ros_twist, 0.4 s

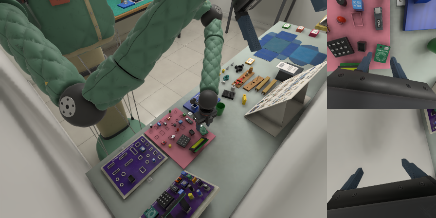R 863 150 1492, 78 -27 -57, -58 4 -81, 110. L 647 286 837, 0 0 -100, 20 98 0, 52. Camera 982 -191 1649, -53 37 -76, 63 78 -6

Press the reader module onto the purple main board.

right_twist: {linear: {x: -0.001, y: 0.000, z: 0.000}, angular: {x: 0.00, y: 0.00, z: 0.00}}
right_gripper: {position: 0.110}
left_twist: {linear: {x: 0.000, y: 0.002, z: -0.045}, angular: {x: 0.00, y: 0.00, z: 0.00}}
left_gripper: {position: 0.052}
